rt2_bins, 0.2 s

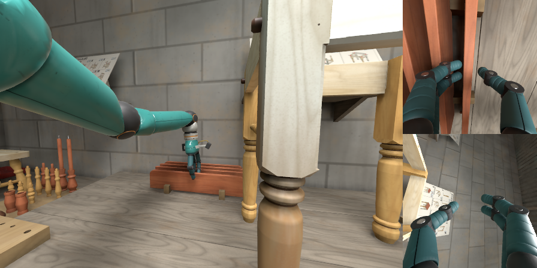R 415 -134 1322, 25 94 25, -38 -15 91, 40, tips 0 -29 145, 12 28 146, -12 28 147. L 572 529 772, 3 -10 -99, -83 -56 3, 28, tips 0 23 146, 12 -22 146, -12 -22 146. Base. Head 46 5. Camera 163 66 998, 69 71 -9, 72 -70 0

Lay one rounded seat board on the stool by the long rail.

0 128 128 128 128 128 128 174 128 128 128 128 128 128 128 128 128 128 128 126 128 128 128 199 128 128 128 128 128 128 128 128 128 128 128 128 128 128
